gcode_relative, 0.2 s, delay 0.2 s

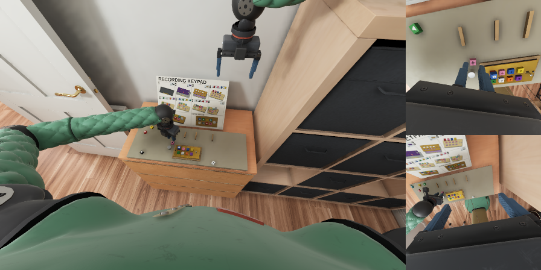R 637 -61 461, 0 0 -100, 0 -100 0, 110. L 567 233 72, 0 0 -100, -39 -92 0, 24. Camera 133 9 803, 54 5 -84, 10 -100 0

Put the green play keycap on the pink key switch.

T1 G91 G1 X0.0 Y0.1 Z0.0
T2 G91 G1 X30.4 Y34.5 Z-2.0 A0.0 B-0.4 C-14.9 S23.8
